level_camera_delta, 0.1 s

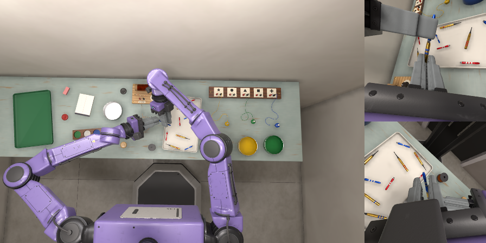R -58 1022 126, 13 72 -69, -63 -47 -61, 15. L -109 1049 136, 81 47 36, 0 61 -79, 6. Base. Camera 1169, 1 99 13, 100 -1 0

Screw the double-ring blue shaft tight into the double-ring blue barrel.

R499500500503502503500 L500500500500500500495 B500500500
